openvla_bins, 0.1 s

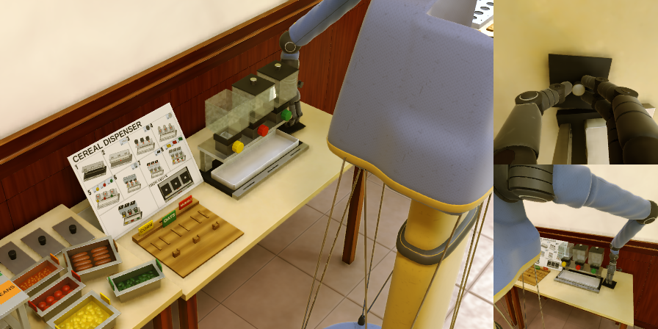R 168 -188 2725, -1 80 60, 65 46 -61, 14, tips 0 -17 177, 15 19 178, -15 20 178. Base. Camera 1522, 1 -80 -60

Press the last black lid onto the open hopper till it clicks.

128 128 128 128 128 128 0 128 132 127 128 128 128 128 125 127 128 128 128
